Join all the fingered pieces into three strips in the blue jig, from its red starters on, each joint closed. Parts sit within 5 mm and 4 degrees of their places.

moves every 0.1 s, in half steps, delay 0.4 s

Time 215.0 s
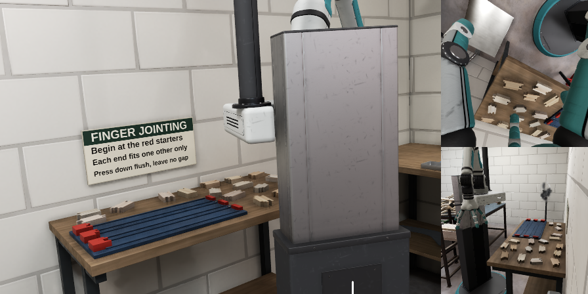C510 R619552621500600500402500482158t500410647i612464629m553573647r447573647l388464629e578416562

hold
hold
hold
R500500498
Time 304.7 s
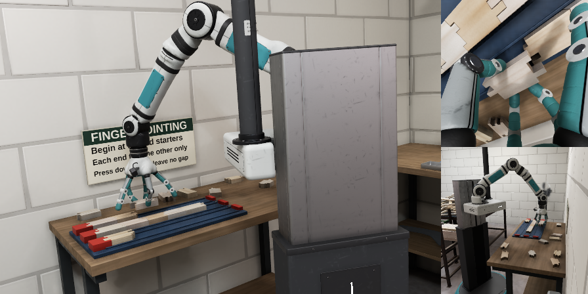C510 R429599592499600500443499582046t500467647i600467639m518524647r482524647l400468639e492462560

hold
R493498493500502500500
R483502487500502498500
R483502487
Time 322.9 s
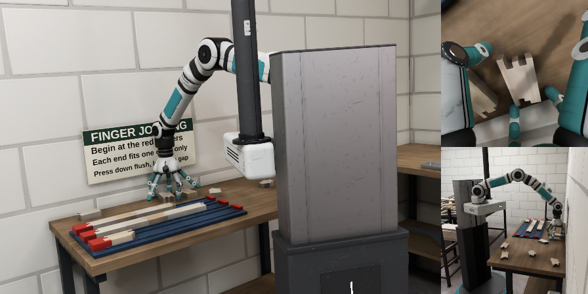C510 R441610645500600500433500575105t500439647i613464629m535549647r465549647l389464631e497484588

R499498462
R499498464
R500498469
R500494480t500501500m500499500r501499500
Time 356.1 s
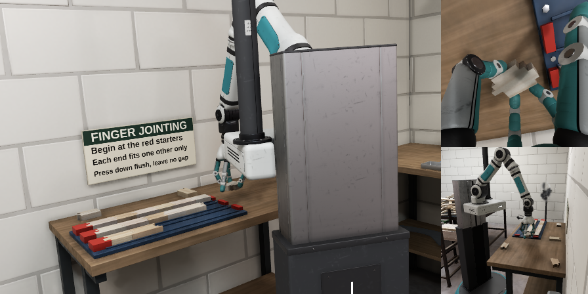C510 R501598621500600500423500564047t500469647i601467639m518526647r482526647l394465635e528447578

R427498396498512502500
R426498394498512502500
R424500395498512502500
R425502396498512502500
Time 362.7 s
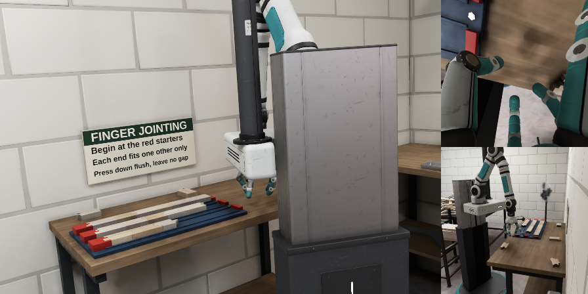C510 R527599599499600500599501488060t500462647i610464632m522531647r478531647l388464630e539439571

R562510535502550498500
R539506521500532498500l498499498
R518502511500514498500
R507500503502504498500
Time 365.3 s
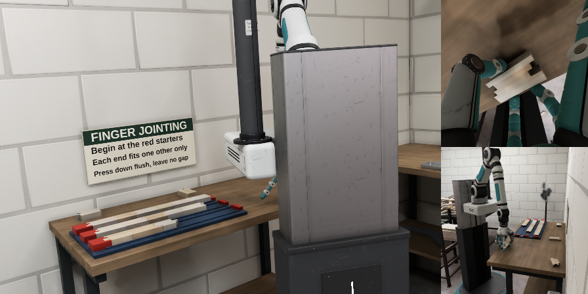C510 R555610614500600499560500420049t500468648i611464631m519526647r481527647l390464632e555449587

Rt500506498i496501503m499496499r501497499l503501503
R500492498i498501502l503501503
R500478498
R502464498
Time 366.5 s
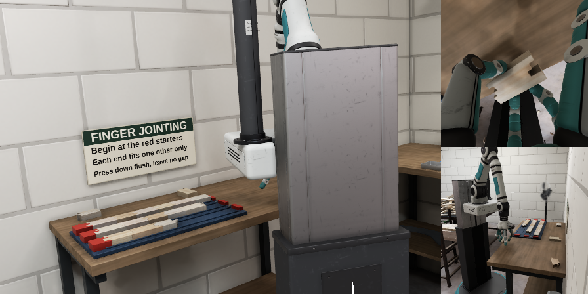C510 R552599613500600500567500426047t500469647i606466635m518526647r481527646l395466636e554441577

R428498457500426500500
R429500459500426500500
R427500461498428502500
R427498461498428502500
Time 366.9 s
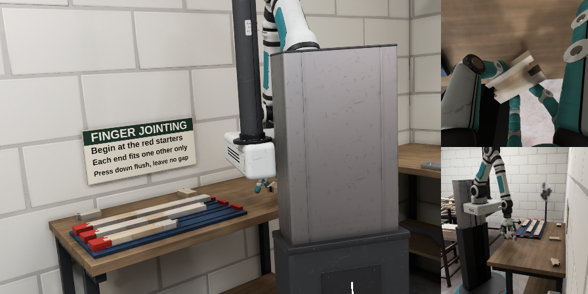C510 R538598605500600500594500466047t500469647i606466636m518526647r481527646l396466637e547439573

R429498459500426502500
R432498456500426502500
R432498456498426500500
R430498457498426500500
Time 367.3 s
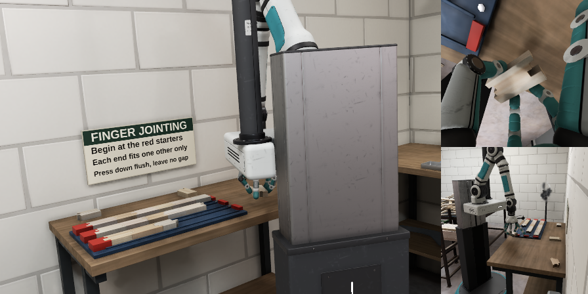C510 R522598597500600500598500521047t500469647i605466636m518526646r481526646l399467639e537438569

R429498459500426502500
R431498458500428502500
R431500458498428502500
R429500459498426502500
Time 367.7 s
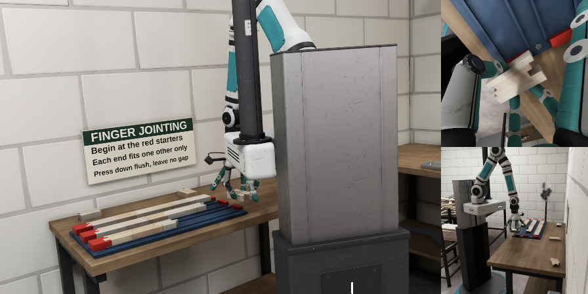C510 R507598588501600500571499570047t500469647i605466636m518526646r481526646l399467639e528438563

R429498459500426500500
R431500458500426500500m501496499r499496499
R431504460498428502500
R438506463498434502500
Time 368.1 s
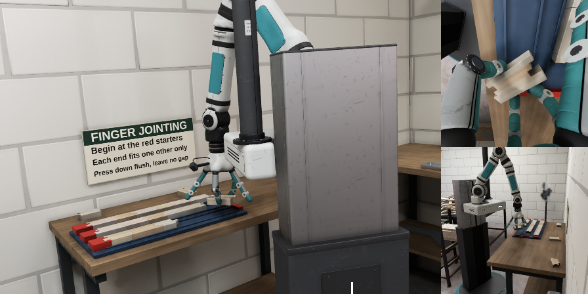C510 R491598579500600501523500597047t500469647i605466636m518526646r481526646l399467639e520439557

R447506470500442500500
R461504477500458500500
R479502488498478502500
R493500495498492502500
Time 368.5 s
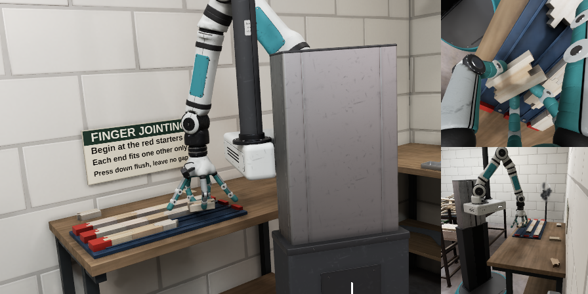C510 R475599570500600500468499595048t500469647i605466636m519526646r481526646l399467639e512442552

hold
hold
R502498500500500500500
hold
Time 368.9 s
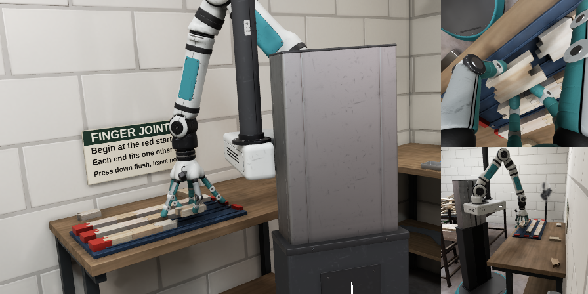C510 R468600566499600500444500583048t500469647i605466636m519526646r481526646l399467639e507444549

R497498496
R490502492
R486504489500500498500
R488504488
R492506491
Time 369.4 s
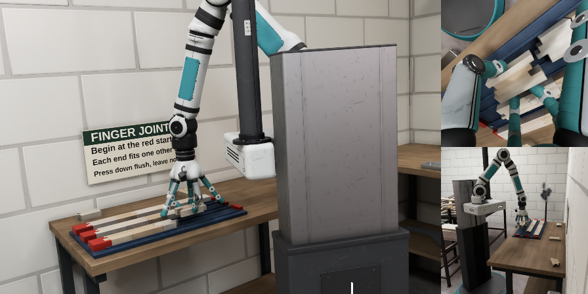C510 R467600566499600500444500583048t500469647i605466636m519526646r481526646l399467639e506444549

R497510496
R502514500
R502518500
R502518500
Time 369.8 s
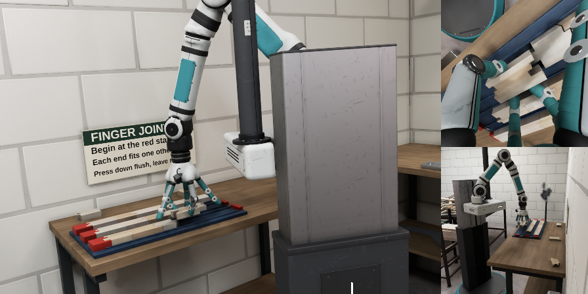C510 R464601564501600500444500583048t500469647i605466636m519526646r481526646l399467639e504445548

R502518498
R502514498
R497506496
R497502496
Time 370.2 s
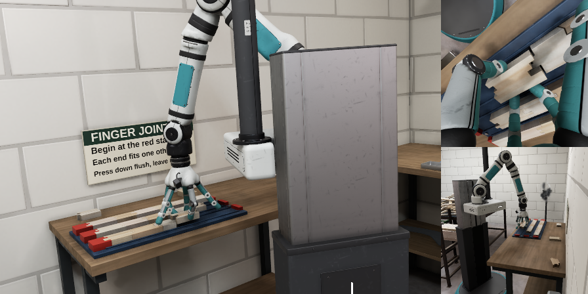C510 R464605564500600500444501583048t500469647i605466636m519526646r481526646l399467639e502448549

hold
hold
R502498500t500504499m500497500r500497499l496499497
R502496500t500501500m500499500r500499500l499500499
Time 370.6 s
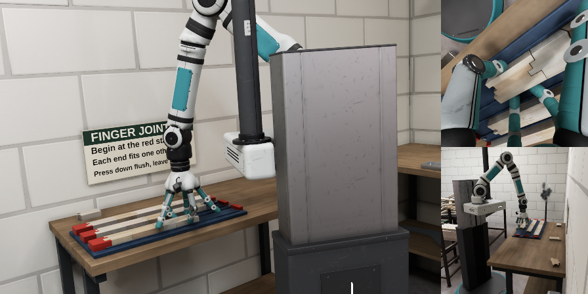C510 R463607563500600500444500583048t500469647i605466636m519526646r481526646l399467639e499450550

Rt500499500m500501500r500501500l499500500
R502496500r499501500
R502490500m501501500r499501500
R502482500t500499500r499501500
R502472500t500497500m503502500r498502500l501500501
R505466503t500493500i502499498m504505500r496505500l496498497
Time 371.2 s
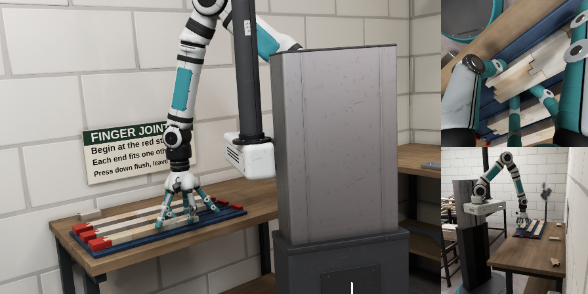C510 R463607563500600500444501583049t500467647i605466636m519527647r481527646l400468640e499450550

R510468518t500490499i505498496m506508500r494508500l492497494
R517476537t500490499i506498495m506508500r494508500
R529486568i506498495r496505500
R540496592t500497500l496499497
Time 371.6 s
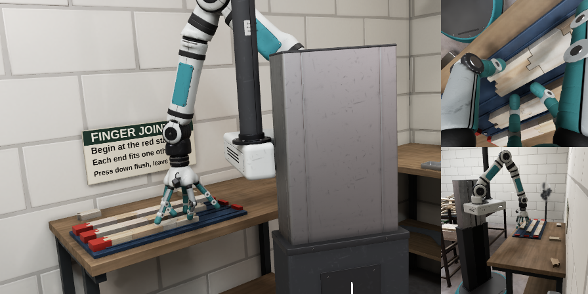C510 R463603563500600500444500583053t500465647i605466636m520528647r480529647l399467639e502448549

R545498607l496499497
R549498615i501500499l496499496
R549498617502500500500i501500499l496499496
R549500617
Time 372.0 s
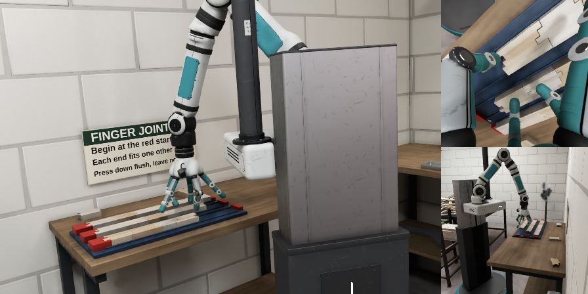C510 R468599574500600499444501583074t500455646i611464631m526536647r474536647l393465635e507444552

R549498617l498499498
R551498616l498499498
R549498617
R549500615l496499496
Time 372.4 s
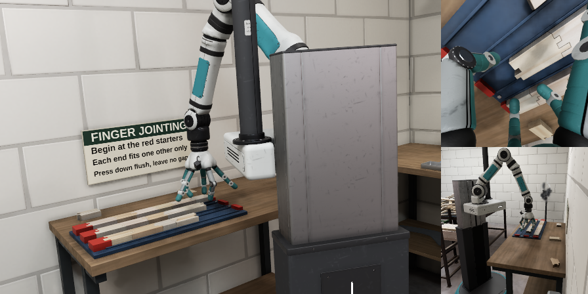C510 R478599599500600499444501583075t500454647i612464630m527537647r473537647l391465633e513446565

R549498615
R549498615
R549498615
R551498614
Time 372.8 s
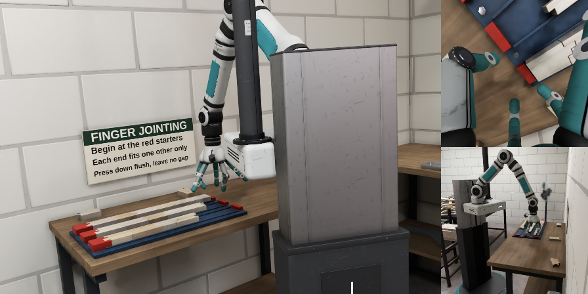C510 R489599625500600499444501583075t500454647i613463629m527537647r473537647l392465633e520450577

R551496614
R549498615
R549500615
R549500615
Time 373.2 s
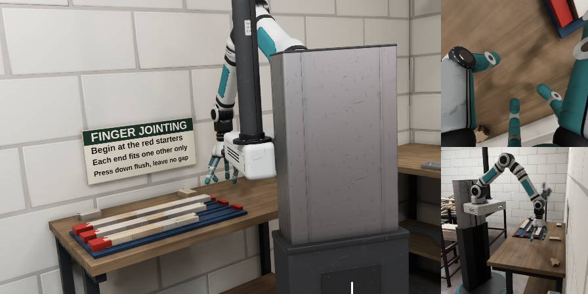C510 R499599650500600499444501583075t500454647i613463629m527537647r473537647l391465633e526457589

R549504615
R546508611
R541508596
R533508577
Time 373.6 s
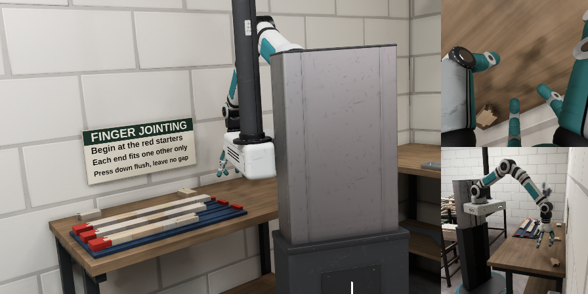C510 R510599676500600499444501583075t500454647i613463629m527537647r473537647l391465633e532469600

R522504549
R510500522
R505498507
hold
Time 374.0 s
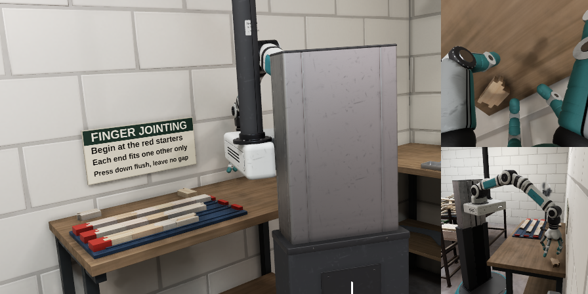C510 R519601699500600499444501583075t500454647i613463629m527537647r473537647l391465633e537487610

hold
hold
R500510500
R500522500
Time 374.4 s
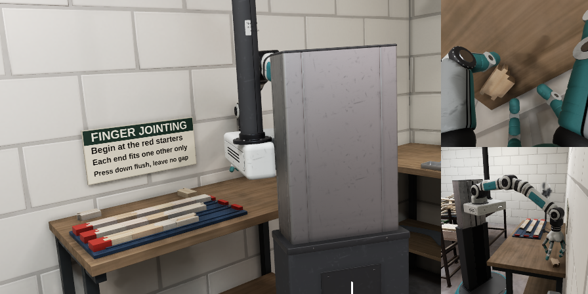C510 R521602704500600500444500583075t500454647i613463629m527537647r473537647l391465633e539495613

R502530498
R502530500
R502524498
R504514497
R507504493
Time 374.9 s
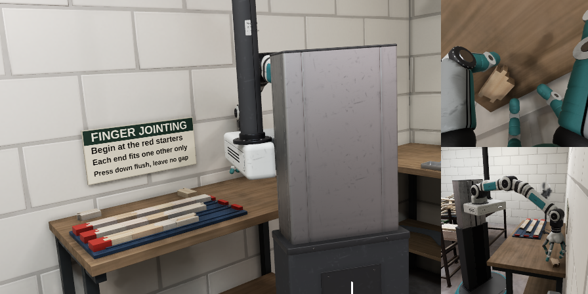C510 R521604704500600500444500583075t500454647i613463629m527537647r473537647l391465633e539498613

R514500487
R521496482
R526498477
R522496479
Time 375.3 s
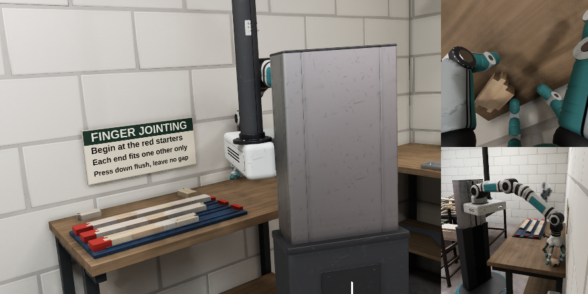C510 R521610704500600500444500583075t500454647i613463629m527537647r473537647l391465633e539502614

R518496486t500502500m499498500r501499500
R509486494t500505500m497496500r503496500
R500474498m497496500
R498466500t500505500m497496500r503496500
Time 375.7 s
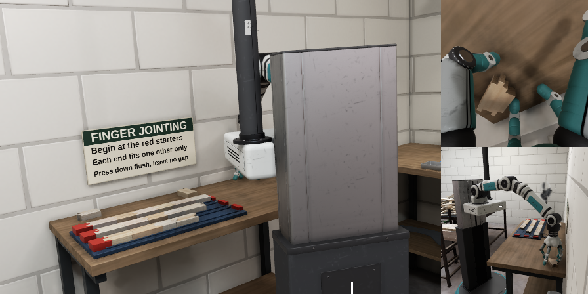C510 R525610701500600500444500583075t500454647i613463629m527537647r473537647l391465633e540496613

R500466498t500501500m499499500r501499500
R502474502500498502500t500504499i496501503m498497499r502497499l498499498
R505488503500492502500t500502500i500499500m499498500r501498500l496498496
R512494510500482500500t500503499i499500501m498498499r502498499l497499497
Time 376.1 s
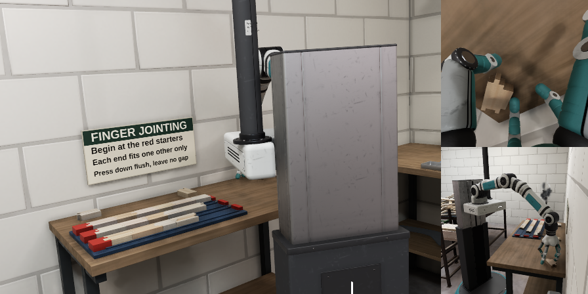C510 R526607699500600500444500583068t500458647i613463629m525534647r475534647l391465633e541492613

R518494517500472500500t500500501i502500498m499500500r500500501l496499496
R525494524500460500500
R528494529500454500500i501500499r500500501
R526496528500456500500
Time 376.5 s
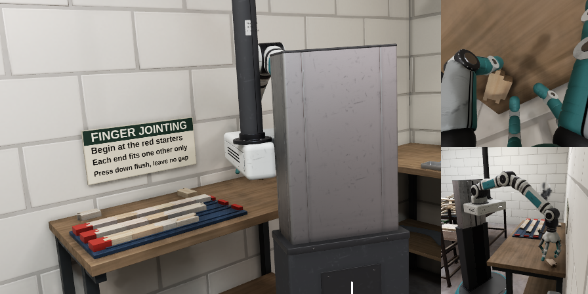C510 R526603700500600500442499581061t500462646i611464631m523531646r477531646l391465633e542490612

R520498520500464500500
R514498511502478500500
R507498505502490500500
R502496502
